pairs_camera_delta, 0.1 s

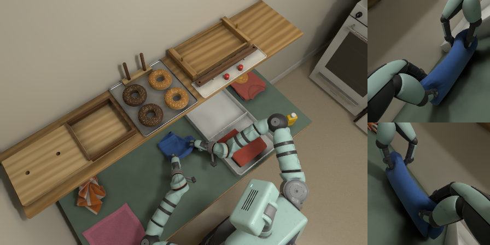R 50 134 1520, -41 21 89, -80 -56 -23, 3, tips 17 36 103, 19 53 106, 4 50 105. L -45 200 1486, -10 -1 99, 20 98 3, 4, tips 14 -35 103, 17 -52 106, 4 -51 105. Base. Camera 1473, -1 -45 -89

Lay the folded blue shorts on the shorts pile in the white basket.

R: position x=+1 y=-14 z=-19 rotation rx=-1.2 ry=+1.8 rz=-0.6 grip=-3 thumb thumb_x=-2 thumb_y=+14 thumb_z=-6 index index_x=-2 index_y=-16 index_z=-6 middle middle_x=+0 middle_y=-7 middle_z=-3 | L: position x=-4 y=-11 z=-21 rotation rx=-2.2 ry=+0.2 rz=+0.2 grip=-4 thumb thumb_x=+1 thumb_y=-15 thumb_z=-6 index index_x=+0 index_y=+17 index_z=-6 middle middle_x=+0 middle_y=+8 middle_z=-3 | base forward=+0 left=+0 turn_left=+0.0
